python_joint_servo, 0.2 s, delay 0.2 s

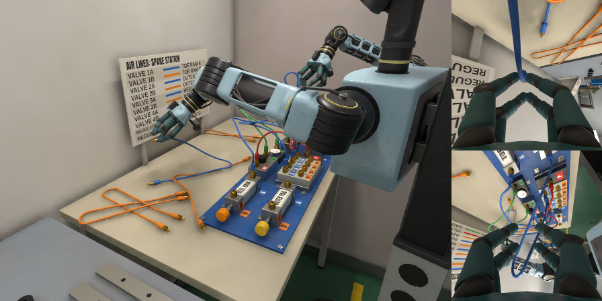R joints 84 84 -59 117 -51 83 49, 394 -231 289, 11 64 -76, -98 17 0, 26, tips 18 -21 131, 19 21 131, -19 21 131, -19 -21 131. L joints 105 12 -124 59 -110 91 -155, 652 266 165, 30 72 -62, -93 37 -1, 7, tips 18 5 129, 19 -18 132, -19 -4 130, -19 5 130. Torso joints 698. Base. Camera -144 724 495, 66 -64 -40, -70 -71 -2
right.servo_j([1.471, 1.474, -1.030, 2.043, -0.888, 1.444, 0.849])
right.gripper.move(0.026)
right.move_thumb(0.018, -0.021, 0.131)
right.move_index(0.019, 0.021, 0.131)
right.move_middle(-0.019, 0.021, 0.131)
right.move_ring(-0.019, -0.021, 0.131)
left.servo_j([1.826, 0.213, -2.159, 1.038, -1.919, 1.591, -2.714])
left.gripper.move(0.007)
left.move_thumb(0.018, 0.005, 0.129)
left.move_index(0.019, -0.018, 0.132)
left.move_middle(-0.019, -0.004, 0.130)
left.move_ring(-0.019, 0.005, 0.130)
torso.move(0.698)
base.move(0.000, 0.000, 0.000)

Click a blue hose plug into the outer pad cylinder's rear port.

right.servo_j([1.471, 1.473, -1.030, 2.044, -0.890, 1.444, 0.850])
right.move_middle(-0.019, 0.020, 0.131)
left.servo_j([2.078, 0.303, -1.979, 1.219, -1.844, 1.685, -2.395])
left.gripper.move(0.000)
left.move_thumb(0.019, -0.023, 0.110)
left.move_index(0.019, 0.032, 0.092)
left.move_middle(-0.019, 0.035, 0.093)
left.move_ring(-0.019, -0.034, 0.093)
